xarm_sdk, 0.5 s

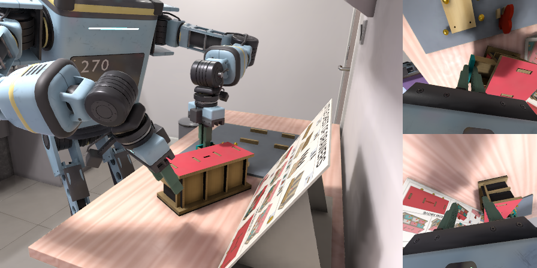R 600 -175 126, 7 49 -87, -99 14 0, 57. L 456 89 91, 0 0 -100, 99 -15 0, 8. Base. Camera 1037 -539 426, -65 68 -33, 72 70 3
right.set_servo_cartesian([600.4, -174.7, 126.0, 179.9, 29.8, -98.3])
right.set_gripper_position(441)
left.set_servo_cartesian([456.3, 89.2, 91.3, -180.0, -0.2, 81.2])
left.set_gripper_position(59)
base.move(0.0, 0.0, 0.0)

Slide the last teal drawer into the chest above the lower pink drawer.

right.set_servo_cartesian([600.4, -174.6, 126.0, 179.9, 29.8, -98.3])
left.set_servo_cartesian([474.4, 86.1, 91.3, -180.2, -0.2, 81.2])
left.set_gripper_position(53)
base.move(-0.1, -0.1, 0.0)
